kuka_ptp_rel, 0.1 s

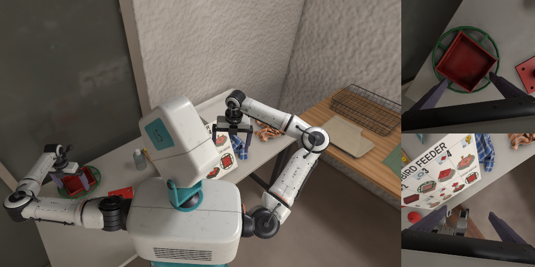R joints 127 36 -101 99 -58 97 -118, 413 -151 299, 0 0 -100, 0 -100 0, 128. L joints 63 92 -73 85 -88 80 -10, 349 608 45, 0 0 -100, -4 -100 0, 128. Torso joints 370. Base. Camera -359 -70 1120, 72 4 -69, 6 -100 0

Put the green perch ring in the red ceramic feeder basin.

L: PTP_REL {A1 -0.29, A2 -0.16, A3 -0.24, A4 -0.12, A5 0.01, A6 -0.53, A7 0.02}
L: GRIP(128.0)
